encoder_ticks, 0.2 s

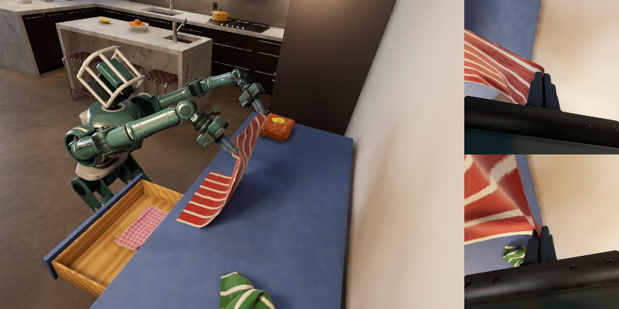R joints 125 21 -98 47 -90 64 -63, 708 -188 1234, 82 9 -56, 57 -1 82, 2. L joints 120 23 -90 42 -69 59 97, 708 152 1232, 73 -47 -50, 56 0 83, 2. Torso joints 271. Base. Camera 938 -928 1761, -25 78 -57, 93 37 10
3471,2283,938,2583,1029,2776,1331,2,3410,2305,1026,2527,1265,2716,3150,2,271,0,0,2048

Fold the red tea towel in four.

3470,2285,938,2585,1029,2775,1331,0,3411,2305,1026,2527,1265,2716,3151,0,271,0,0,2048
